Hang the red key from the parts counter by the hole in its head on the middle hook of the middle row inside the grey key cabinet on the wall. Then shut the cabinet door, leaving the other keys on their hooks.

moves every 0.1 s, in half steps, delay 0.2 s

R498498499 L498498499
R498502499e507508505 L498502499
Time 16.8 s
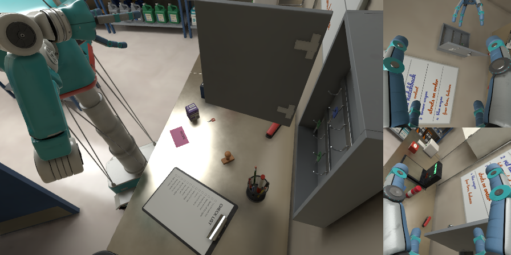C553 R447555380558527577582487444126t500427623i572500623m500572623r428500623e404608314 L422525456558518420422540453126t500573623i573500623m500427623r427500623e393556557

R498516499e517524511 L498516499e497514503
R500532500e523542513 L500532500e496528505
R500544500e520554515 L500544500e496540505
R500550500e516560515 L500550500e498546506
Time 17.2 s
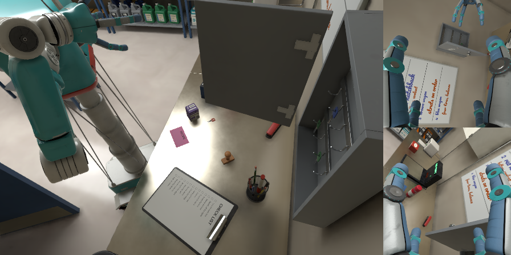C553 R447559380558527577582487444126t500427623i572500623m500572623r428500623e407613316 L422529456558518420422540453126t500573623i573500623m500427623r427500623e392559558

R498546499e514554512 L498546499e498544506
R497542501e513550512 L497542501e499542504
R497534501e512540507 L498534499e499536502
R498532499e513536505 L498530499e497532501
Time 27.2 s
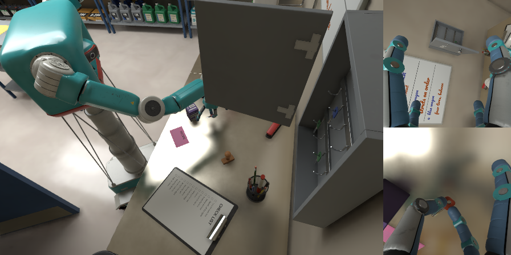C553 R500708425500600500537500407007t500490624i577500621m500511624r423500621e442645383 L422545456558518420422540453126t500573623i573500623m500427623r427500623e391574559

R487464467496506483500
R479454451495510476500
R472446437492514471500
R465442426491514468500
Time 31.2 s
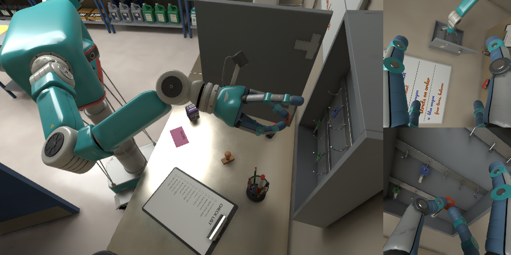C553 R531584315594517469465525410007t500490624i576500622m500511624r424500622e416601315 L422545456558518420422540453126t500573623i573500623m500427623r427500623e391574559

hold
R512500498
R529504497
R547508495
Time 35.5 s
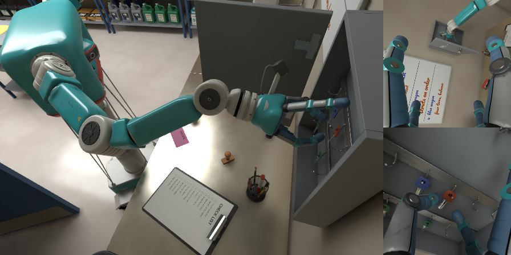C553 R547589313594517469466525410025t500481623i596500608m500519623r405500610e429605325 L422545456558518420422540453126t500573623i573500623m500427623r427500623e391574559

R454496514
R468498509
R483498504500502500500
R496498500
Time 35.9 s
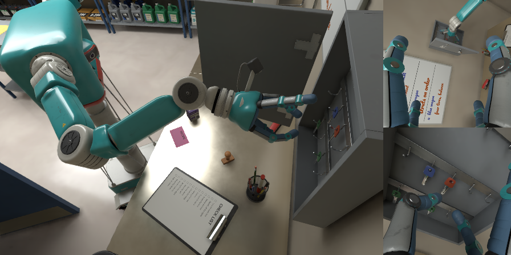C553 R537589316594517470466525409025t500481623i596500608m500519623r405500610e420604318 L422545456558518420422540453126t500573623i573500623m500427623r427500623e391574559

hold
hold
Ri499500500r499500499
Rt500507500i491500507m500499502r508500506
Rt500520499i466500520m500500505r531500518
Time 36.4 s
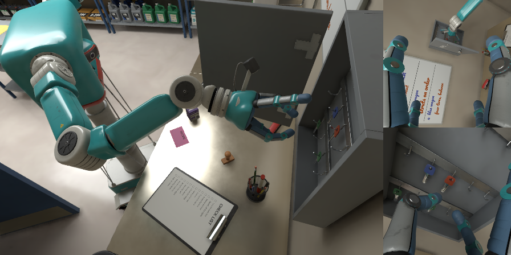C553 R537589316593517469465525410025t500481623i596500609m500519623r405500610e420604318 L422545456558518420422540453126t500573623i573500623m500427623r427500623e391574559

Rt500535492i442500522m500503507r555500521
Rt500535487i435500515m500500506r560500514
Rm500497503r539500505
Rt500512491i475500500m500495500r518500500
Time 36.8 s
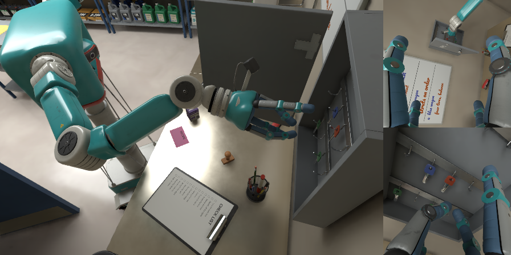C553 R537589316593517469465525410000t500513618i547500632m500523630r455500632e420604318 L422545456558518420422540453126t500573623i573500623m500427623r427500623e391574559

Rt500506495r515500498
Rt500504497i492500499m500495499
Rm500496499r505500499
Rt500503497m500495499r501500499e493482495
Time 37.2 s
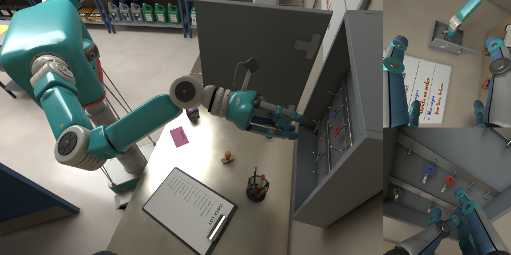C553 R537589316593517469465525410000t500518615i522500632m500524632r483500631e420604318 L422545456558518420422540453126t500573623i573500623m500427623r427500623e391574559

R497496501t500504497r501500499e488458493 Le501500498
R497494501t500503498r501500499e490448494
Rt500506495r494500501e486454497
Rt500504496e494460500
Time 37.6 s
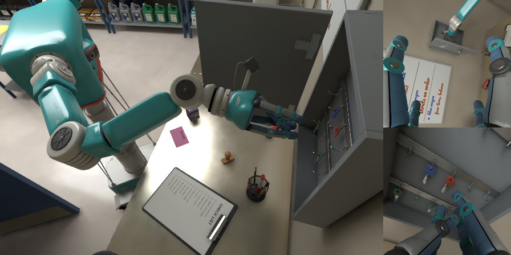C553 R537589316593517469465525410000t500518615i518500631m500524631r490500629e418596317 L422545456558518420422540452126t500573623i573500623m500427623r427500623e391574559

Rt500504496e491462501
Rt500502498e495462502
Rt500503497e497472503
R499496502e497476503
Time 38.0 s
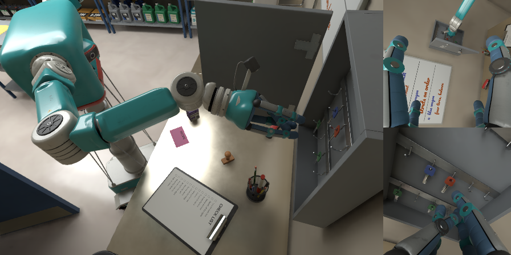C553 R537589316593518469465525410000t500518614i518500631m500524631r488500630e417588317 L422545456558518420422540453126t500573623i573500623m500427623r427500623e391574559

Re499478504
Rt500504496
R498496499e497482503
R498496499e500480504
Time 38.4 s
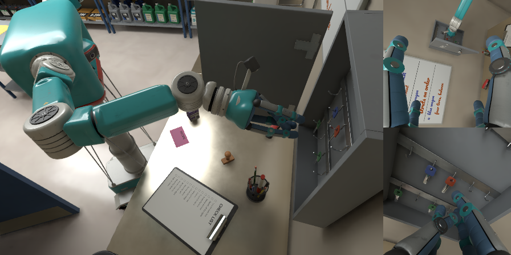C553 R537589316593518469465525410000t500518614i518500631m500523631r488500630e417584318 L422545456558518420422540453126t500573623i573500623m500427623r427500623e391574559

Re499482504
Rt500504497
R498496499e499486504
R500498500498498499500e500486504
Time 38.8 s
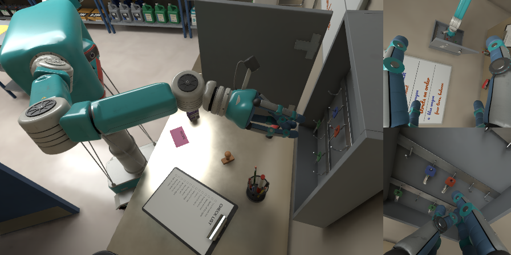C553 R537589316593518469465526410000t500518614i518500631m500523631r487500630e416580318 L422545456558518420422540453126t500573623i573500623m500427623r427500623e391574559

R494494504t500503497m500496498e496490500
R481496510500500504500
R467492519500500506500m500495498
R447490530498500510500m500497499
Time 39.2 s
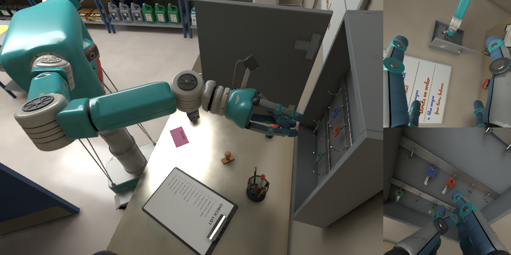C553 R535589317593519469465525410000t500518614i518500631m500523630r487500630e415577318 L422545456558518420422540453126t500573623i573500623m500427623r427500623e391574559

R429486542498500514500
R417484551497500518500t500503497m500497500
R411484555498500521500t500503498
R408484556499500519500t500503497
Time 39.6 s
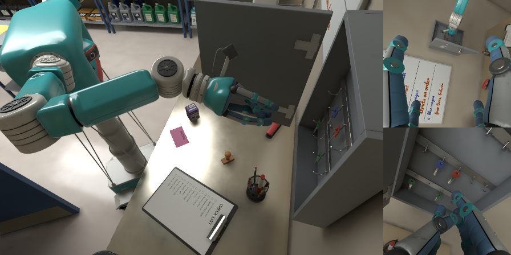C553 R521587326591527469463520409000t500519613i518500631m500523630r487500630e406574315 L422545456558518420422540453126t500573623i573500623m500427623r427500623e391574559

R408486556497500518500t500503498
R409484554496500520500m500496499
R408484556498500521500
R408484556498500521500t500502498
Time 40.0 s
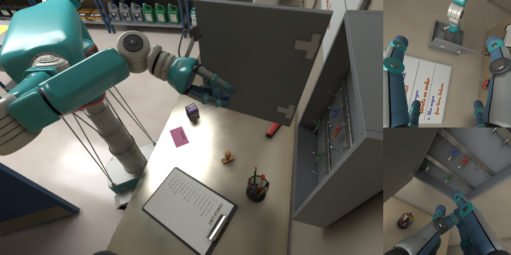C553 R501584339586539468461512409000t500519614i518500631m500523631r487500630e397571313 L422545456558518420422540453126t500573623i573500623m500427623r427500623e391574559

R410484557498500521500
R414484564498500521500
R428486572498504521500t500503497
R451488588499510519500
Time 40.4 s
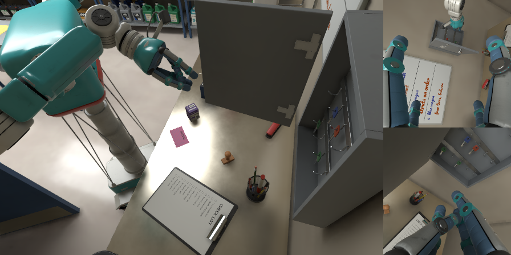C553 R481582352579552468459505409000t500519614i518500631m500523631r487500630e396570314 L422545455558518420422540453126t500573623i573500623m500427623r427500623e391574559

R480490593500516515500e631494561
R507492578501518509500e610486568
R518492563501518503500e577474566
R520496558502516501500e553460562
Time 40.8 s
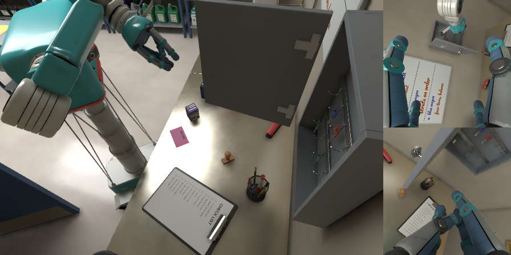C553 R476580370569560460450500413000t500519613i518500631m500523631r487500630e419569324 L423545456558518420422540452126t500573623i573500623m500427623r427500623e391574559

R531496567502518501500e547444577
R547496581501524503500e555442600
R564498577501528503500e551450609
R576502557500530500500e536460603
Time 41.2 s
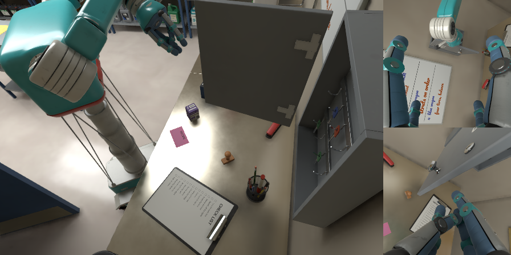C553 R483580384561562451438500422000t500519613i518500631m500523631r487500630e432558342 L422545455558518420422541453126t500573623i573500623m500427623r427500623e391574559

R576502514499528497500e518466578
R571500473496526494500e503474546
R549498442496518494500e490482509
R524498425497508497500e482494469
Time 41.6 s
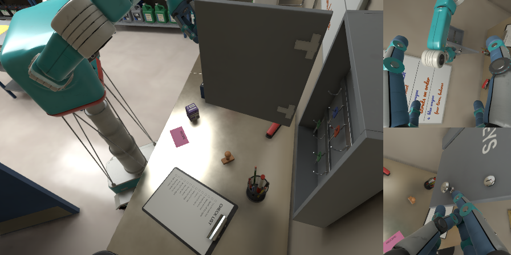C553 R500581389550561438422500438000t500519613i518500631m500523631r487500630e437550360 L422545456558518420422540452126t500573623i573500623m500427623r427500623e391574559

R497498417499498497500
R474498414498492499500
R467498411498488499500t500502498
R472496413498488499500t500503497
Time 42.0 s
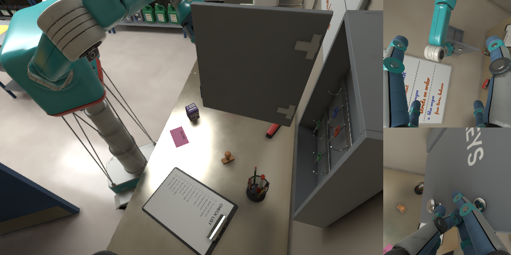C553 R501581372550559436421500438000t500519613i518500631m500523631r487500630e431551348 L422545456558518420422540453126t500573623i573500623m500427623r427500623e391574559

R481496415500488500500t500502498
R488498413500488500500t500503498
R497498412498486499500t500502498
R502498410498486499500
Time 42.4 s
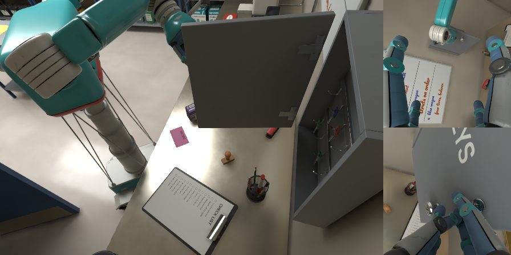C553 R496581353556558441428500431000t500519614i518500631m500523631r487500630e420558330 L422545456558518420422540453126t500573623i573500623m500427623r427500623e391574559

R510496411501488498500
R517498414501488498500t500503497
R525498417498486499500t500503498
R530498421498486499500
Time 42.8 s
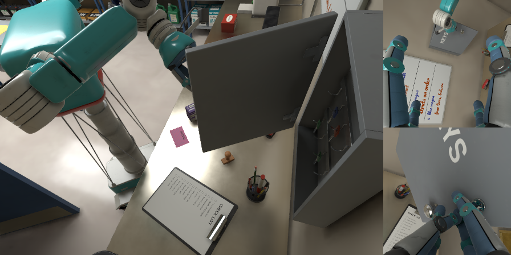C553 R499581334562557447435500424000t500519613i518500631m500523630r487500630e410567319 L422545456558518420422540453126t500573623i573500623m500427623r427500623e391574559

R534498427500488500500t500502498
R537498435501488498500
R540498443499488497500
R540496449498488499500
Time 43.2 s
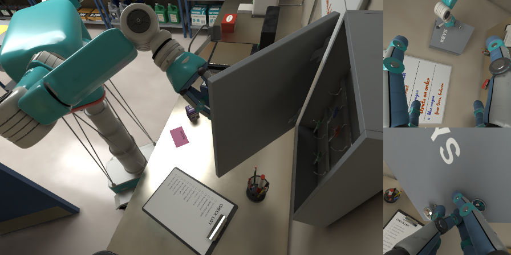C553 R506581318568557453443500418000t500519613i518500631m500523631r487500630e407571316 L422545456558518420422540453126t500573623i573500623m500427623r427500623e391574559

R542498454498490499500
R542498459501490498500
R543498463501490498500
R542498470498490499500
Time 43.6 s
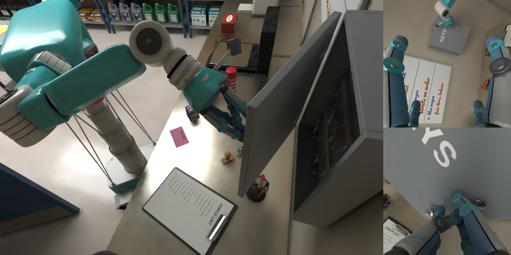C553 R516581307572556458449500414000t500519613i518500631m500523631r487500630e409570318 L422545456558518420422540453126t500573623i573500623m500427623r427500623e391574559

R538498475498492499500
R532496480501494498500t500503498
R528496483501494498500e520486519
R528498485500494500500
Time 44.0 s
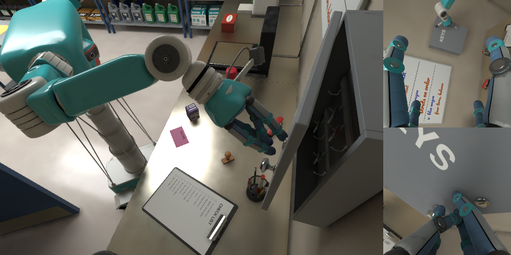C553 R525581301575555462455500411000t500519613i518500631m500523631r487500630e415568322 L422545456558518420422540452126t500573623i573500623m500427623r427500623e391574559

R525496486500494500500t500502498
R524500488500494500500
R516498493
hold
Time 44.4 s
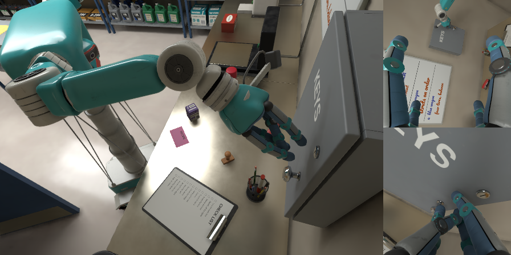C553 R531581298576555466459500409000t500519613i518500631m500523631r487500630e420566326 L422545456558518420422540452126t500573623i573500623m500427623r427500623e391574559

hold
hold
R487498501t500503497
R474498507501500503500t500502498
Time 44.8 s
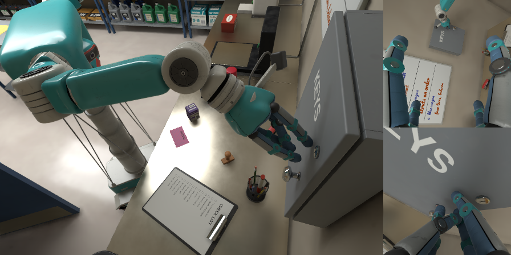C553 R531581298576555466459500409000t500519613i518500631m500523631r486500630e421566327 L422545456558518420422540453126t500573623i573500623m500427623r427500623e391574559

R454496512503500508500
R439494518504500510500
R432494520504500510500
R433496521504500510500t500503498
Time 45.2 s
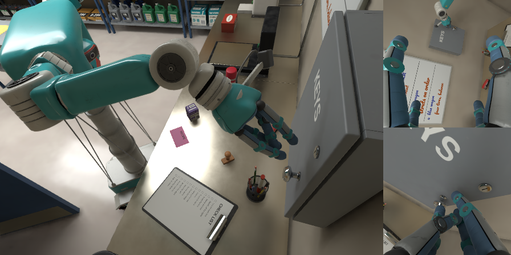C553 R523581301574559467459500409000t500519613i518500631m500523631r486500630e414567321 L422545456558518420422540453126t500573623i573500623m500427623r427500623e391574559

R448498516503502508500
R468496511502500505500t500503497
R485496505t500502498
R496498500502500501500
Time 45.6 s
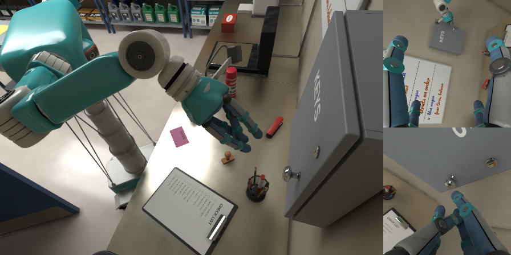C553 R512581305570564468459499409000t500519613i518500631m500523631r486500630e407571316 L422545456558518420422540453126t500573623i573500623m500427623r427500623e391574559

Rt500502498
R498498499
Rt500505496m500499500r495500501
Rt500492505i509500501m500506500r487500502
Rt500466517i527500501m500524500r469500502
Rt500437519i544500497m500540496r453500497
